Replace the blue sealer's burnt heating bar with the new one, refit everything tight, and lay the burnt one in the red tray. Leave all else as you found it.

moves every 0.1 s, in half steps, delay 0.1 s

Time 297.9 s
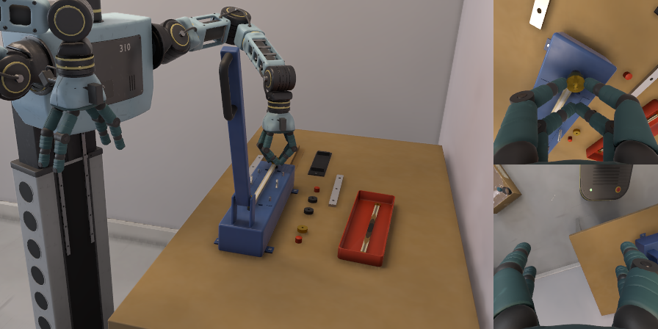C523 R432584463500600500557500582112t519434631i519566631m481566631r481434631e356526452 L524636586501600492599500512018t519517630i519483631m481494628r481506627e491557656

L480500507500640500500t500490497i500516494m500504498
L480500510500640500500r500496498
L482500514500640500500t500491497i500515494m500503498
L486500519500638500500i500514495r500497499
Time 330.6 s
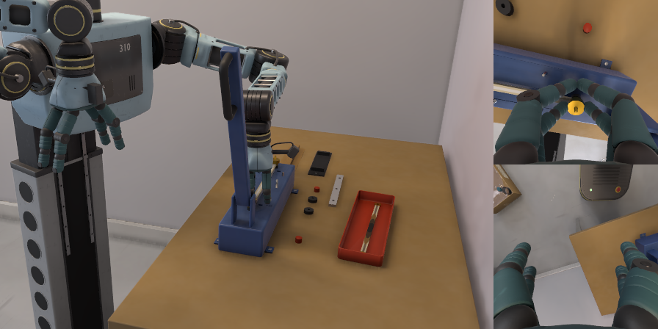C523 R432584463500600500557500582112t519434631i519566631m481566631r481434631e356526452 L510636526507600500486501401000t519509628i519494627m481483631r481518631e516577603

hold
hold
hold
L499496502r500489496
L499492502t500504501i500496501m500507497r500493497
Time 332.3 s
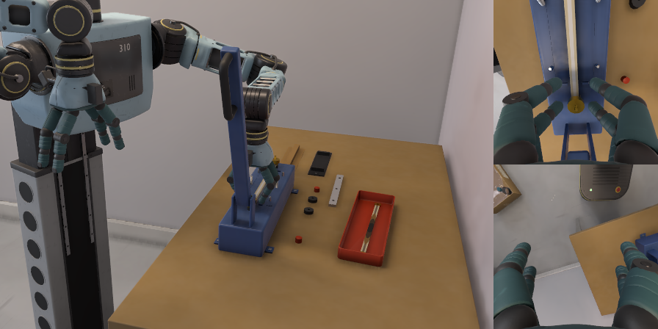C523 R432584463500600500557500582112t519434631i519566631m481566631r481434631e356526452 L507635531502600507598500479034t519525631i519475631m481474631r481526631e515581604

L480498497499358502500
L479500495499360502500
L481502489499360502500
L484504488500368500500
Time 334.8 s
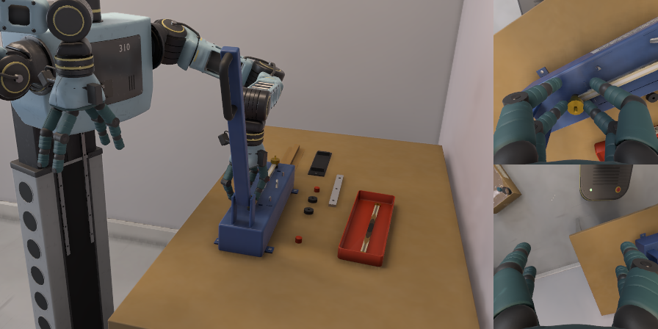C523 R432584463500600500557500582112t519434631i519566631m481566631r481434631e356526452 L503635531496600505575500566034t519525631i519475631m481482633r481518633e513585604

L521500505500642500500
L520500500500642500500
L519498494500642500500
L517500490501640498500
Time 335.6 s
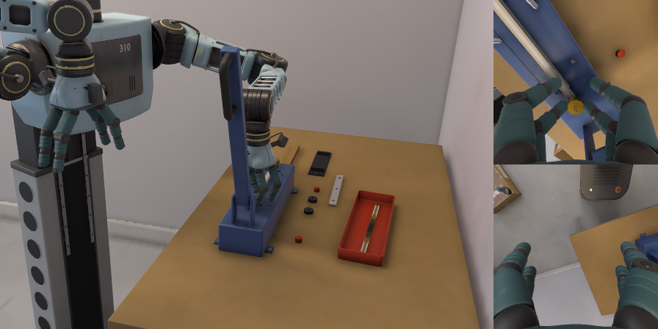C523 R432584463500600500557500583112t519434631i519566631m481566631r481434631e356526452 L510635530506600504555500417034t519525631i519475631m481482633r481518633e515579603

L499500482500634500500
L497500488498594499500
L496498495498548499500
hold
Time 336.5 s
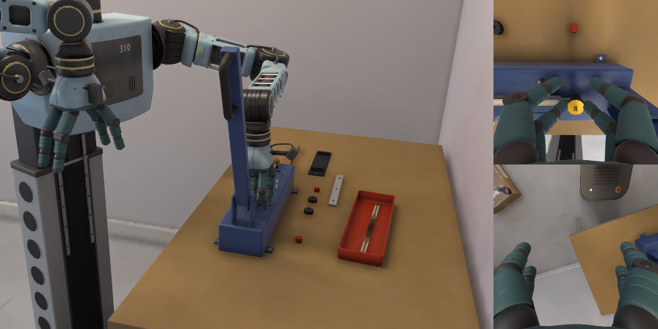C523 R432584463500600500557500582112t519434631i519566631m481566631r481434631e356526452 L511635526507600498474500403034t519525631i519475631m481482633r481518633e516576603

L498496516499408502500t500504500i500496500m500497500r500502500
L497498520499374502500t500502500i500498500r500502499
L493500522500364500500t500499500i500501500m500497499r500503499
L490500520500360500500m500493499r500508499
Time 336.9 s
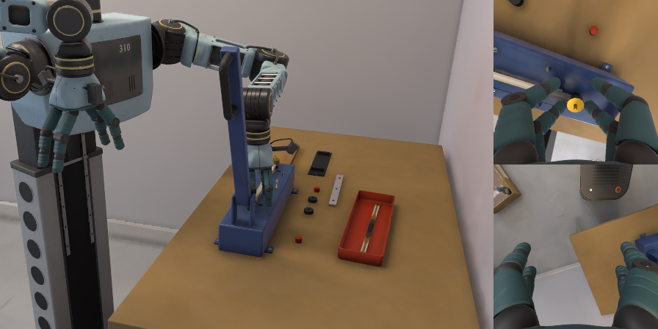C523 R432584463500600500557500583112t519434631i519566631m481566631r481434631e356526452 L510635528507600501518500402039t519528631i519472631m481479633r481520633e516577603

L486500519502360501500m500495499r500506499
L482498514500358500500m500497499r500503499
L480500510502360501500
L478500506500360500500
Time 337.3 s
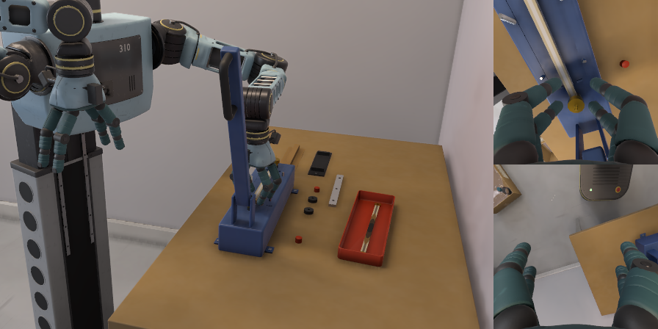C523 R432584463500600500557500582112t519434631i519566631m481566631r481434631e356526452 L508635531503600506586500449035t519526631i519474631m481474632r481526632e515580604

L479500502500360500500e496514499
L478500499500358500500e495512496
L480500493500358500500
L483502490499360502500
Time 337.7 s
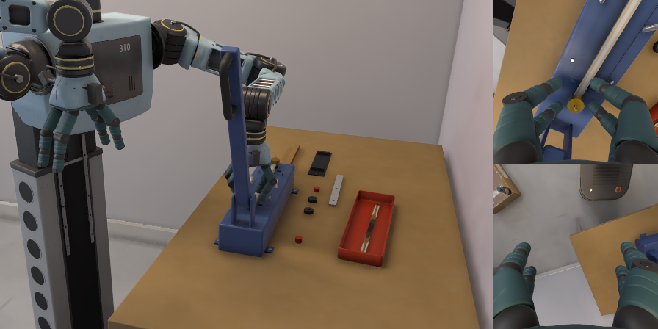C523 R432584463500600500557500583112t519434631i519566631m481566631r481434631e356526452 L504635531498600506595500531035t519526631i519474631m481474631r481526631e514583604

L484504488499368502500
L490502490499406502500
hold
hold
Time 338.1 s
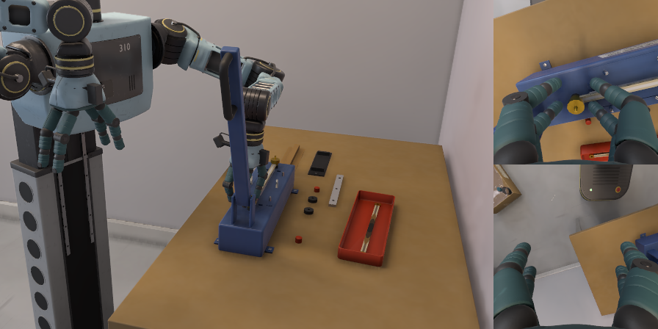C523 R432584463500600500557500583112t519434631i519566631m481566631r481434631e356525452 L502635529494600503546500589035t519526631i519474631m481474631r481526631e513586603

L500500503500498500500
hold
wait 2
Lm500512500r500489500
hold
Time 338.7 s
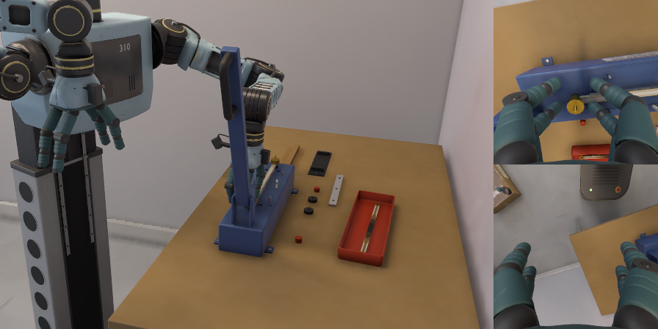C523 R432584463500600500557500582112t519434631i519566631m481566631r481434631e356525452 L502635529493600503540500592035t519526631i519474631m481474631r481526631e513586603

Lr500490500
Lm500508499r500493499
Lm500513497r500489498
Lm500516495r500485496
Lm500517494r500484495
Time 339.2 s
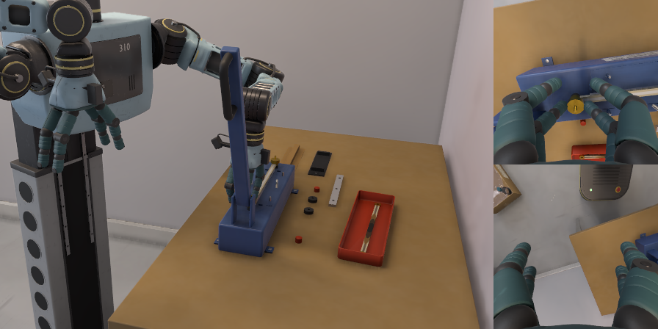C523 R432584463500600500557500582112t519434631i519566631m481566631r481434631e356525452 L502635529493600503540500592035t519526631i519474631m481481633r481519632e513586603

Lm500518493r500482493
hold
hold
hold
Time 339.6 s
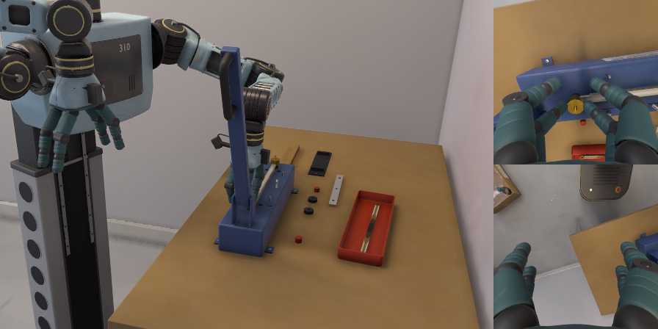C523 R432584463500600500557500582112t519434631i519566631m481566631r481434631e356525452 L502635529493600503540500592035t519526631i519474631m481482632r481518632e513586603

L501500508500546500500
L505500514500594500500
L511500515501630498500
L515500513500638500500
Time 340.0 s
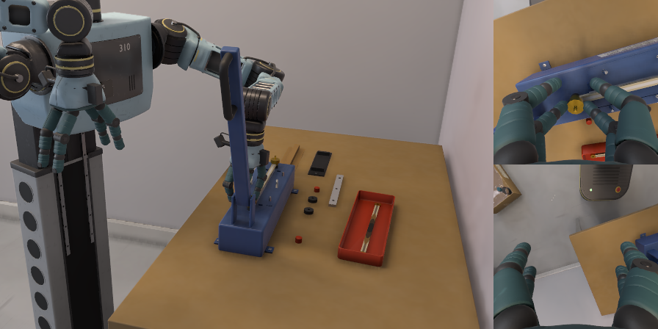C523 R432584463500600500557500582112t519434631i519566631m481566631r481434631e356525452 L502635530494600504560500580035t519526631i519474631m481482632r481518632e513586604

L517500510500640500500
L518500506500642500500
L519500501500642500500
L518500499501642498500
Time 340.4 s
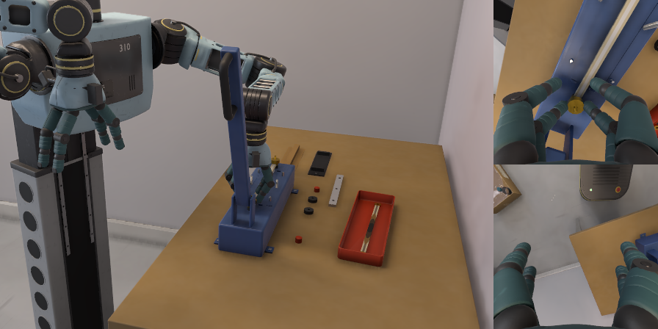C523 R432584463500600500557500583112t519434631i519566631m481566631r481434631e356525452 L505635531499600507600500508035t519526631i519474631m481483632r481518632e514582604

L518500493498640499500
L515500489498640499500
L511500485500640500500
L507500483501642498500
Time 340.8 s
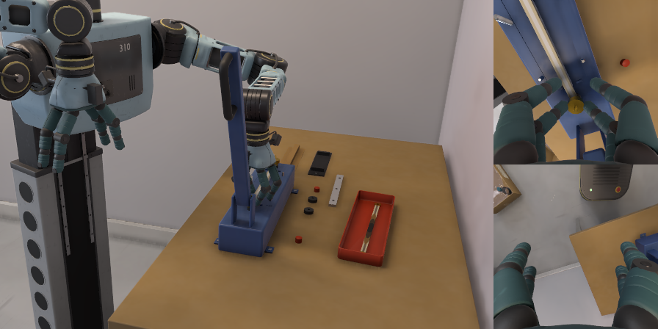C523 R432584463500600500557500582112t519434631i519566631m481566631r481434631e356526452 L509635530504600505571500430035t519526631i519474631m481483632r481518632e515579604

L503498482500642500500
L500498483498634499500e505480496
L497500488498594499500
L496498495498548499500
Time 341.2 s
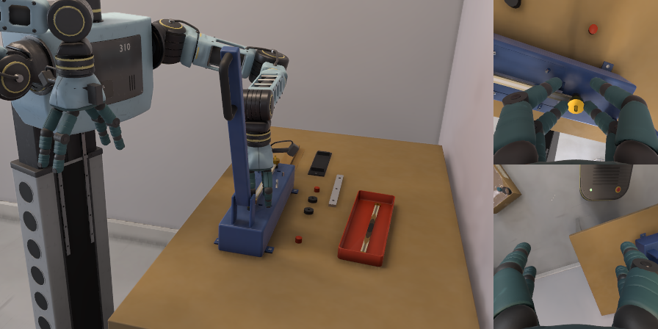C523 R432584462500600500557500582112t519434631i519566631m481566631r481434631e356526452 L510635527507600500495500400035t519526631i519474631m481483632r481518632e516577603

hold
L499500502
hold
Lm500503499r500497499
L499496502m500501500r500499500
L498494503500492500500t500501500i500499500m500499500r500501500
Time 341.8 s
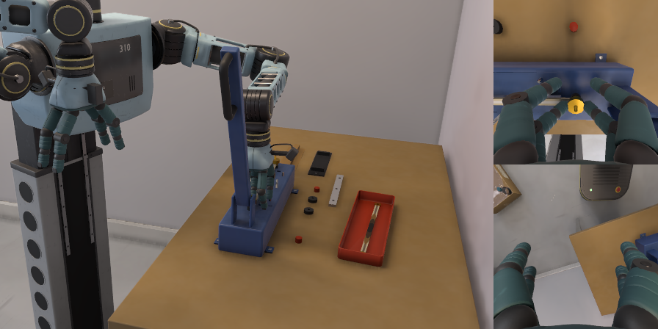C523 R432584463500600500557500582112t519434631i519566631m481566631r481434631e356526452 L510635526507600498474500403035t519526631i519474631m481482632r481518632e516576603

L499494509500452500500t500503500i500497500m500498500r500502500
L498496516500408500500t500501500i500499500
L497498520500374500500t500499500i500501500
L495500521500362500500
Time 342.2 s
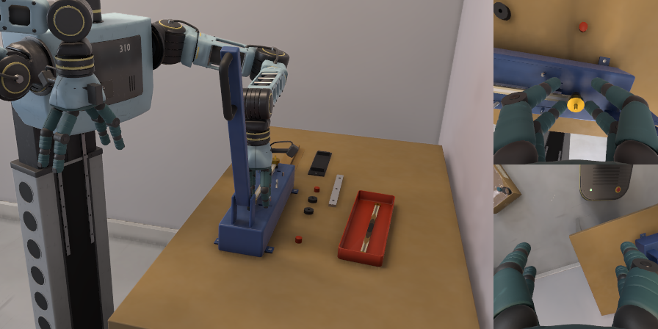C523 R432584463500600500557500582112t519434631i519566631m481566631r481434631e356526452 L510635527507600500498500400038t519528631i519473631m481480632r481521633e516576603

L490500520500360500500m500493499r500507499
L487500518500360500500m500494499r500506499
L484500515500360500500r500504499
L482500511500360500500m500499499
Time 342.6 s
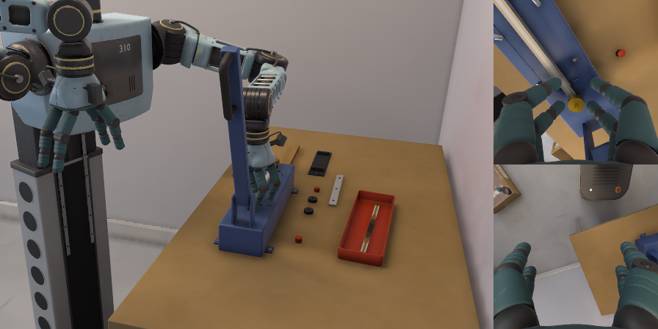C523 R432584463500600500557500582112t519434631i519566631m481566631r481434631e356526452 L509635530505600505573500432035t519526631i519474631m481475632r481525632e515579604

L478500506500360500500
L476500502500360500500
L478498496499358502500e495514496
L479500495499358502500
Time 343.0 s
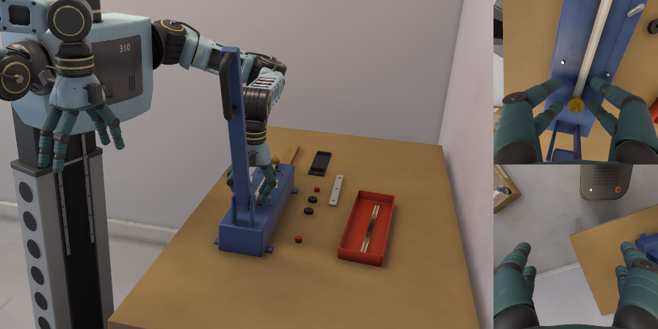C523 R432584463500600500557500582112t519434631i519566631m481566631r481434631e356526452 L505635531500600507599499510035t519526631i519474631m481475631r481526631e514582604

L483502490499360502500
L484504488502368501500
L491502491502406501500
L495502496
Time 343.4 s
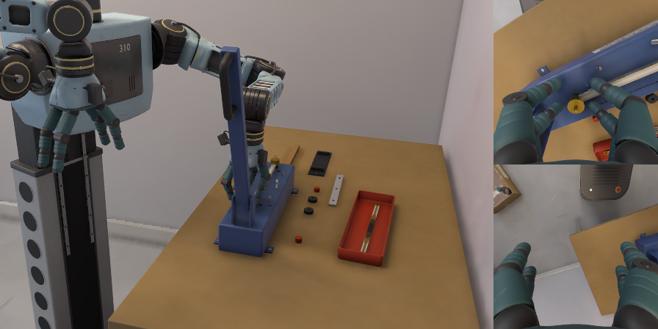C523 R432584463500600500557500582112t519434631i519566631m481566631r481434631e356526452 L502635530495600504558500581035t519526631i519474631m481475631r481526631e513585603

hold
hold
hold
Lm500509500r500492500
Lm500511500r500488500
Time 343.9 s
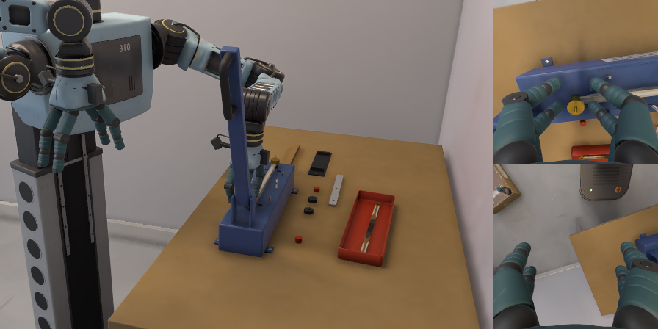C523 R432584463500600500557500582112t519434631i519566631m481566631r481434631e356526452 L501635529493600503540500592035t519526631i519474631m481475631r481526631e513586603

Lm500510500
hold
Lm500509499r500491498
Lm500512498r500487496
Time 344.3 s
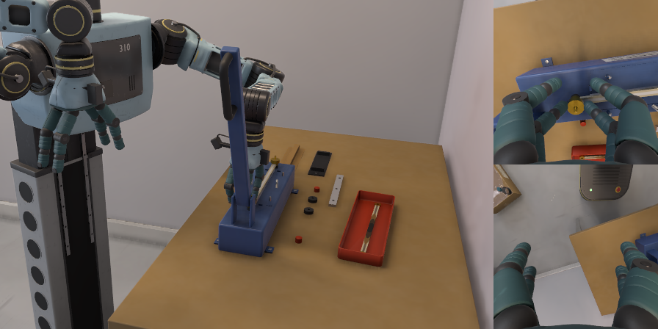C523 R432584463500600500557500582112t519434631i519566631m481566631r481434631e356526452 L501635529494600503540500592035t519526631i519474631m481482632r481518632e513586603

Lm500513498r500484495
Lm500515496r500483494
Lm500517494r500482493
L499500502
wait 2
L504500508498546499500
L508500513498594499500
L513500517500630500500
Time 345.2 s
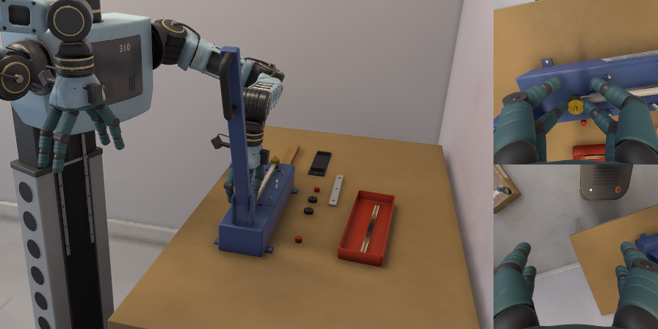C523 R432584463500600500557500582112t519434631i519566631m481566631r481434631e356526452 L502635529494600503546500589035t519526631i519474631m481483633r481517632e513586603

L517500515500638500500
L519500509500640500500
L519500504500640500500
L520500500501642498500
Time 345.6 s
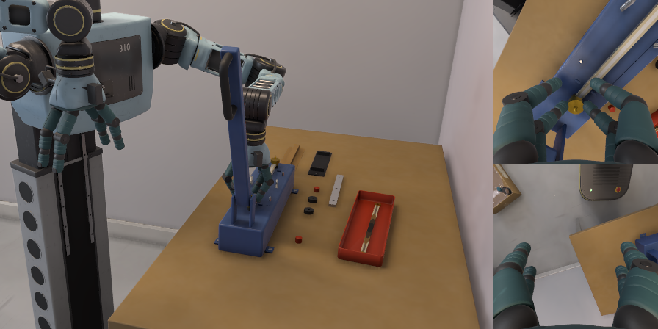C523 R432584463500600500557500582112t519434631i519566631m481566631r481434631e356526452 L504635531498600506596500529035t519526631i519474631m481483633r481517632e514583604

L520500497501642498500
L516498492500642500500
L514500488500640500500
L511500485498640499500
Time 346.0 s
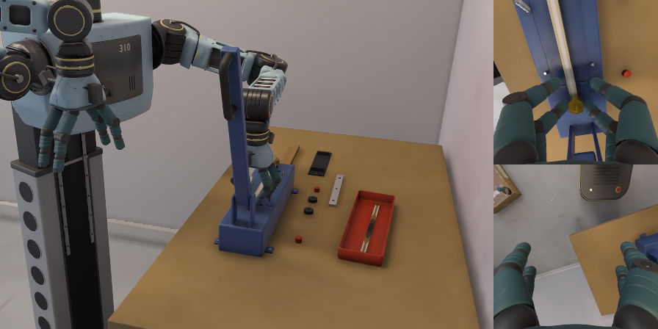C523 R432584463500600500557500583112t519434631i519566631m481566631r481434631e356526452 L508635531503600506584501446035t519526631i519474631m481483633r481518632e515580604

L507500483498640499500e505480494
L501498481498642499500
L499498482500634500500
L497498488500594500500
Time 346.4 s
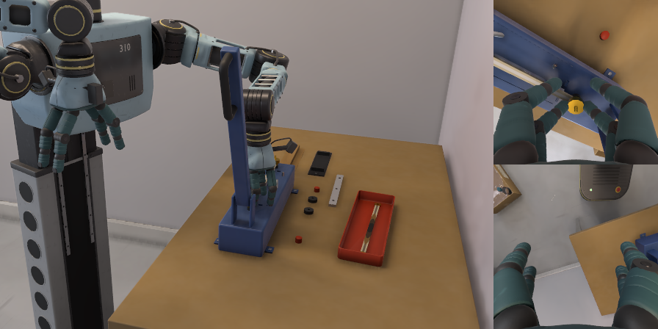C523 R432584463500600500557500582112t519434631i519566631m481566631r481434631e356526452 L511635528506600501515500401035t519526631i519474631m481483633r481518632e516577603

L496500495498548499500
hold
hold
hold
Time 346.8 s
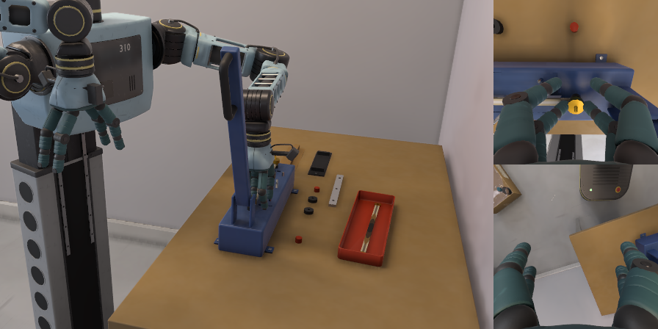C523 R432584463500600500557500582112t519434631i519566631m481566631r481434631e356526452 L510635526507600498474500403035t519526631i519474631m481483633r481518632e516576603

L496496502m500502499r500497499
L498494503500492500500m500501500r500499500
L499494509500452500500t500501500i500499500m500499500r500501500
L498496516500406500500t500504500i500496500m500498500r500502500
L495498521500374500500t500501500i500499500m500498499r500502499
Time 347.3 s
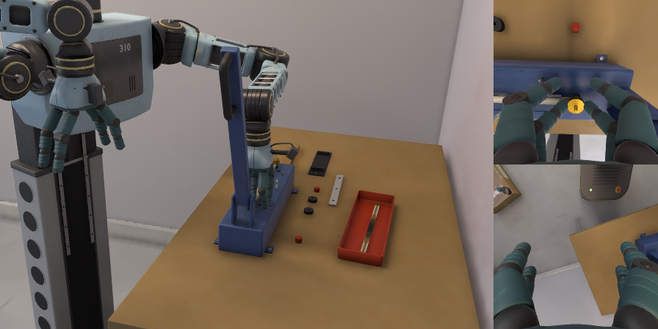C523 R432584463500600500557500582112t519434631i519566631m481566631r481434631e356526452 L510635526507600499481500402035t519526631i519474631m481481633r481519633e516576603

L493498522500362500500t500498500i500501500
L490500520500360500500
L487500518500360500500m500496500r500505500
L482500514500360500500m500493499r500506499e497512500
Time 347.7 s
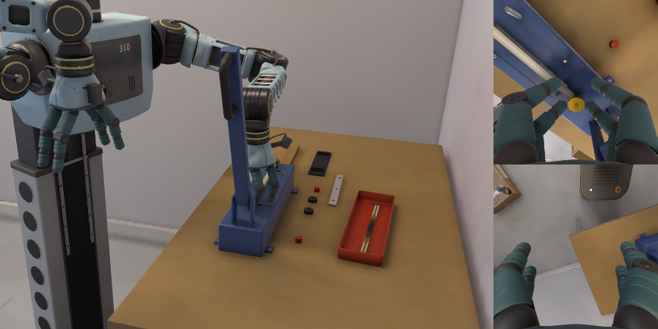C523 R432584463500600500557500582112t519434631i519566631m481566631r481434631e356526452 L509635530506600504557500418036t519526631i519474631m481480632r481521632e515578604

L479500512500358500500m500494499r500504499
L480498507500358500500m500497499
L479498502499358502500
L480500497499360502500
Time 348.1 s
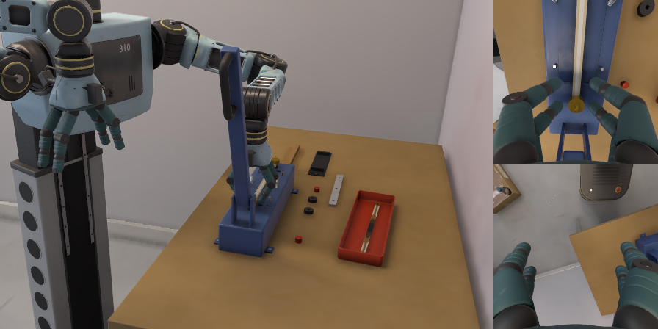C523 R432584463500600500557500582112t519434631i519566631m481566631r481434631e356526452 L506635532501600507599500489035t519525631i519474631m481474632r481526631e515581604

L479502495499360502500m500501500
L483502490500360500500
L484504488502366501500
L490502490500406500500
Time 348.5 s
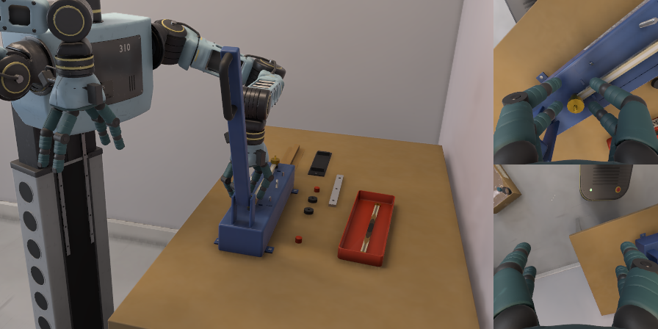C523 R432584463500600500557500582112t519434631i519566631m481566631r481434631e356526452 L503635530496600505573500568035t519525631i519474631m481474631r481526631e514585604

L495502496500452500500
hold
L499500502
hold
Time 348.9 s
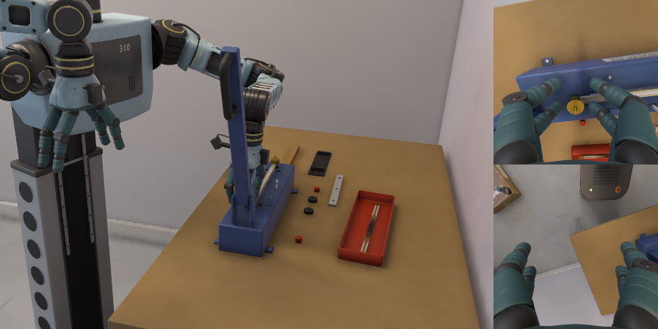C523 R432584463500600500557500582112t519434631i519566631m481566631r481434631e356526452 L502635529494600503539500592035t519525631i519474631m481475631r481526631e513587603

Lm500509500r500492500
Lm500511500r500489500
Lr500489500
Lm500506499
Lm500509498r500492499
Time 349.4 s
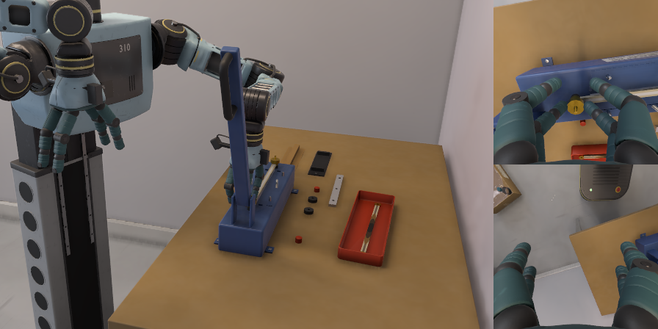C523 R432584463500600500557500582112t519434631i519566631m481566631r481434631e356526452 L501635529494600503540500592035t519525631i519474631m481482632r481518632e513587603

Lm500513497r500488498
Lm500515496r500486497
Lm500516495r500484495
Lm500518493r500482493
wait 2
L502500507499548502500
L508500513499594502500
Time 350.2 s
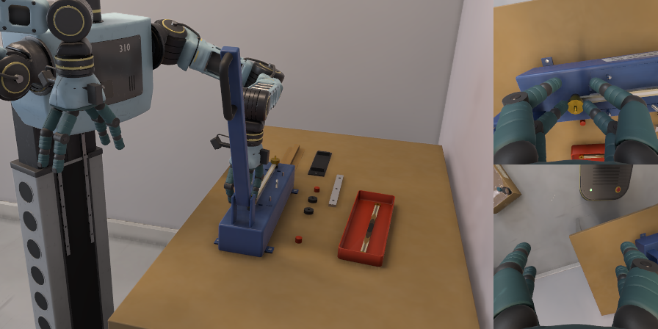C523 R432584463500600500557500582112t519434631i519566631m481566631r481434631e356526452 L502635529494600503540500592035t519525631i519474631m481483633r481517633e513587603

L514500515500630500500
L515500513500638500500
L519500509500640500500
L519500504500642500500e508474499
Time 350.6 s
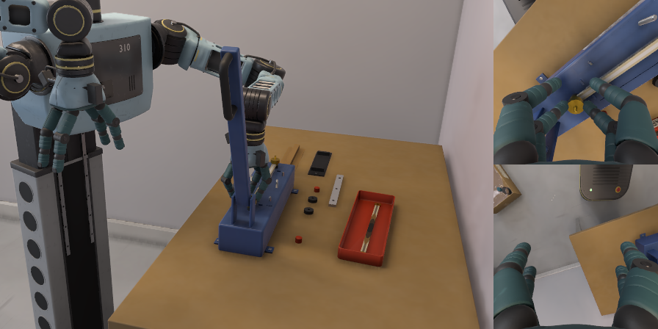C523 R432584463500600500557500583112t519434631i519566631m481566631r481434631e356526452 L504635531497600506587500549035t519525631i519474631m481483632r481517633e514584604

L519500501500642500500
L518500496501642498500
L516500492501640498500
L514500488500642500500
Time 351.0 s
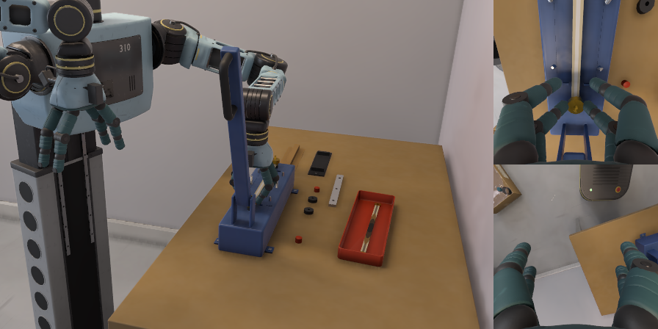C523 R432584463500600500557500582112t519434631i519566631m481566631r481434631e356526452 L507635531502600506594501466035t519525631i519474631m481483632r481517633e515580604

L511500485500642500500
L507500483500642500500
L501500481498640499500
L499500482498634499500
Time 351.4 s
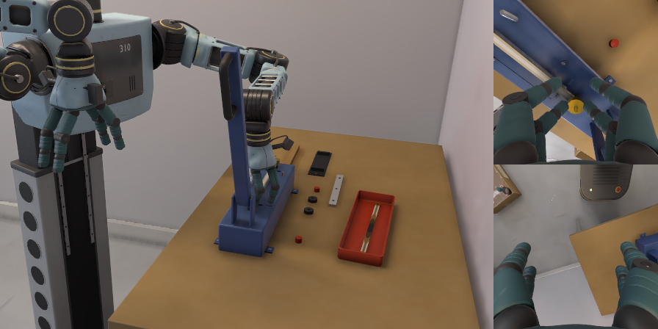C523 R432584463500600500557500582112t519434631i519566631m481566631r481434631e356526452 L510635529506600503536501407035t519525631i519474631m481483632r481517633e516577603

L497500488498594499500
L496500495500548500500
hold
hold
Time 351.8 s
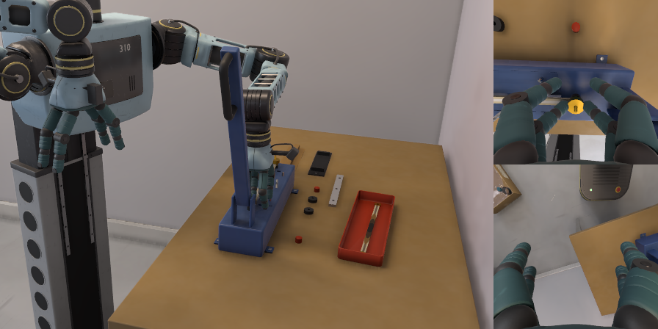C523 R432584463500600500557500582112t519434631i519566631m481566631r481434631e356526452 L510635526507600499475500403035t519525631i519474631m481483632r481517633e516576603

hold
L496498502m500503499r500497499
L498496503500492500500m500501500r500499500
L499496509500452500500t500501500i500499500m500499500r500501500
L498496516500408500500t500504500i500496500m500497500r500502500
